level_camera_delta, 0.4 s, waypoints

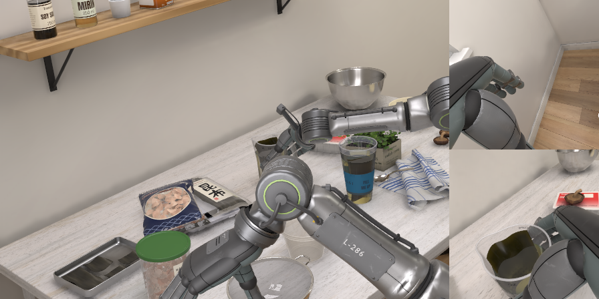R 48 842 1923, -67 70 27, 38 0 93, 104, tips 18 -5 148, 25 116 149, 5 117 149, -15 117 145, -34 117 125. L -77 667 931, 0 100 0, 100 0 -2, 114, tips 18 13 147, 25 -124 148, 5 -124 149, -15 -125 145, -33 -123 122. Camera 935, -4 39 92, 99 10 0

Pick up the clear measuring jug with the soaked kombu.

R500500500500500500489t500505500i500494500m500493500r500493500l501500500 L500500500500500500500
